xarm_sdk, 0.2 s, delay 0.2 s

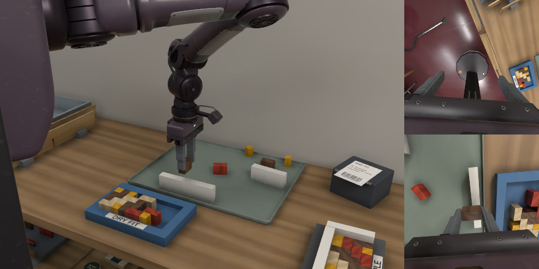R 240 -504 959, 0 -1 -100, -53 85 -1, 39. L 373 42 1257, 0 0 -100, 0 -100 0, 110. Base. Camera -606 -36 1470, 78 -48 -41, -52 -86 1
right.set_servo_cartesian([240.1, -504.2, 958.7, -179.6, -0.1, -148.0])
right.set_gripper_position(305)
left.set_servo_cartesian([372.6, 41.8, 1256.9, -179.8, 0.2, 0.0])
left.set_gripper_position(850)
base.move(0.0, 0.0, 0.0)

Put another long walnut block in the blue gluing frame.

right.set_servo_cartesian([188.6, -412.1, 946.0, -180.1, 0.1, -148.5])
right.set_gripper_position(268)
left.set_servo_cartesian([372.9, 41.7, 1256.8, -179.9, 0.1, 0.0])
